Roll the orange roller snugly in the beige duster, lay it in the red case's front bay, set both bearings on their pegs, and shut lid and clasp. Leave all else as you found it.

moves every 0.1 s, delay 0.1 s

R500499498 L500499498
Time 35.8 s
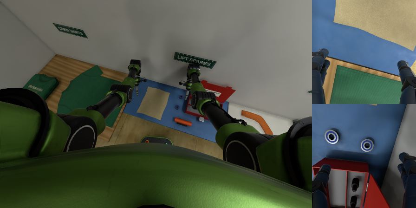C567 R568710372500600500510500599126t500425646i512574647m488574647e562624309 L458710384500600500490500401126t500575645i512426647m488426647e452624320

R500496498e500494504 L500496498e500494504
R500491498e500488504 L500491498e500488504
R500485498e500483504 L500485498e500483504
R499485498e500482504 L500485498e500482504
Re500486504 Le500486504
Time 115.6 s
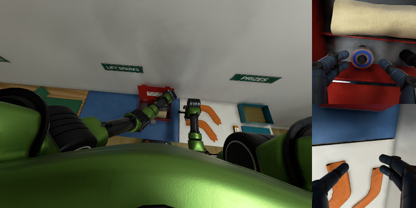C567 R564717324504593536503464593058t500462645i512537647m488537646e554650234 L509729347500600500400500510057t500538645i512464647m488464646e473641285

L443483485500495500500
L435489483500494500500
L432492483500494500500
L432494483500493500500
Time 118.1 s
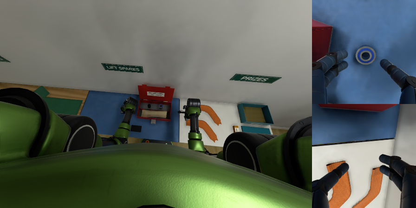C567 R564717324504593536503464593058t500462645i512537647m488537646e555650235 L434740331500600500401500485062t500540645i512461647m488461646e446651254

L497519500
L499515500
L500509499
hold
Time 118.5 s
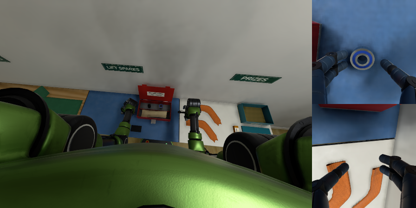C567 R564717324504593536503464593058t500462645i512537647m488537646e555650235 L433746331500600500401500485062t500540645i512461647m488461646e446651257

hold
hold
Lt500492500i500508500m500508500
Lt500488500i500512500m500512500
Lt500488500i500512500m500512500
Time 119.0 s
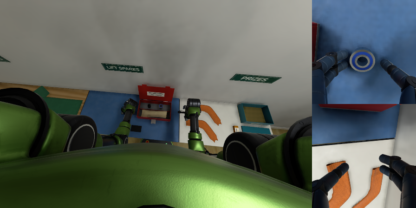C567 R564717324504593536503464593058t500462645i512537647m488537646e555650235 L433746331500600500401500485059t500539645i512462646m488462646e446651257

Lt500499500i500501500m500501500
Lt500498499i500501499m500501499
Lt500493498i500505499m500504499
Lt500486497i500511498m500510498
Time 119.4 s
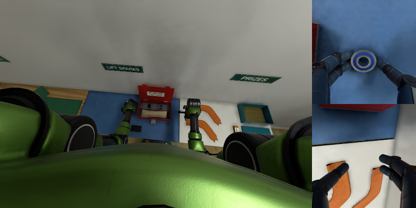C567 R564717324504593536503464593058t500462645i512537647m488537646e555650235 L433746331500600500401500485041t500529645i512470646m488472646e446651257

Lt500488497
Li500512498m500509498
hold
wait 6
L500493499
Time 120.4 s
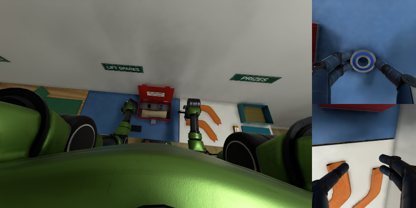C567 R564717324504593536503464593058t500462645i512537647m488537646e555650235 L433746331500600500401500485038t500527644i512471646m488473646e446651257

L500480499
L504467501
L509458503
L519454507
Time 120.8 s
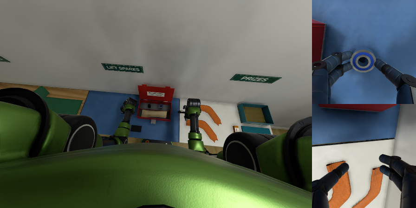C567 R564717324504593536503464593058t500462645i512537647m488537646e555650235 L434738331500600500401500485038t500527644i512471646m488473646e446651254

L530450512
L542454516
L552462521
L559475524
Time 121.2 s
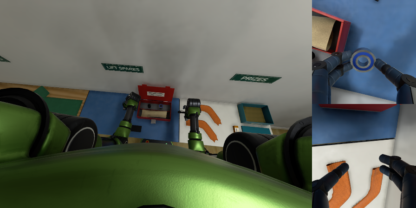C567 R564717324504593536503464593058t500462645i512537647m488537646e555650235 L444724336499600500401499485038t500527644i512471646m488473646e446651254

L564487526500499499500
L566498526
L565507526
L560512523
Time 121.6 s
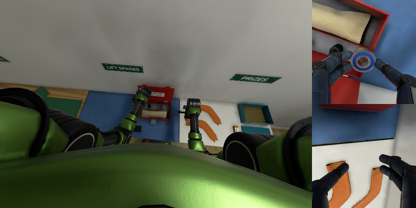C567 R564717324504593536503464593058t500462645i512537647m488537646e555650235 L467721345500600500401500484038t500527644i512471646m488473646e452650269

L550515519
L536512513
L519507507
hold
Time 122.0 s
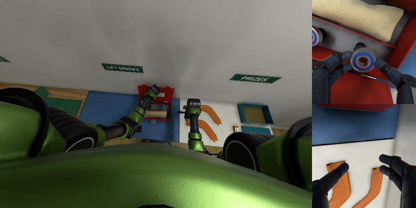C567 R564717324504593536503464593058t500462645i512537647m488537646e554650234 L481725350500600500401500484038t500527644i512471646m488473646e459646280

L501500500
hold
hold
hold
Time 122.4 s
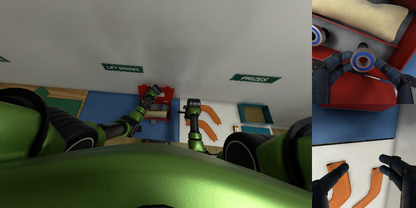C567 R564717324504593536503464593058t500462645i512537647m488537646e555650235 L481726351500600500401500484038t500527644i512471646m488473646e459646280

L500501499
L499503499
L499505500
L499506500
L499506500
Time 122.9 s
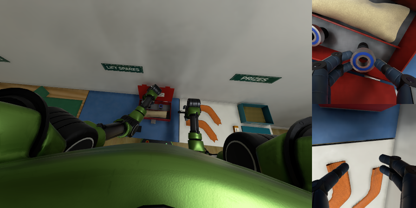C567 R564717324504593536503464593058t500462645i512537647m488537646e554650235 L481727351500600500401500484038t500527644i512471646m488473646e459646281

L499506499
L499506499
L499506499
L500506499
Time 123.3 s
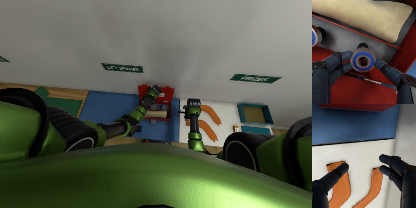C567 R564717324504593536503464593058t500462645i512537647m488537646e554650235 L481730351500600500401500484038t500527644i512471646m488473646e460646282

L500506499
L500506499
L499505499
L499506499
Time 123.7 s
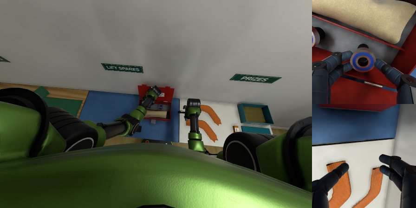C567 R564717324504593536503464593058t500462645i512537647m488537646e554650235 L481731351500600500401500484038t500527644i512471646m488473646e460646282

L498507499
L499506500
L499506500
L499506500
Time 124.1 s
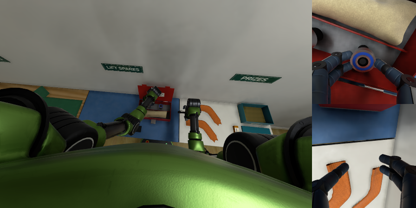C567 R564717324504593536503464593058t500462645i512537647m488537646e554650235 L481734351500600500401500484038t500527644i512471646m488473646e461645283

L498506500
hold
hold
hold
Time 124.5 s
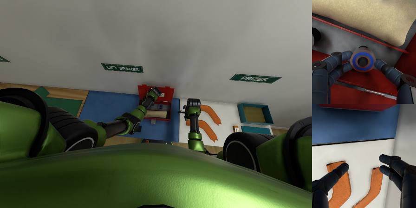C567 R564717324504593536503464593058t500462645i512537647m488537646e554650235 L481736351500600500401500484038t500527644i512471646m488473646e461645284

hold
L499499499
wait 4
Lt500490498i500513497
hold
hold
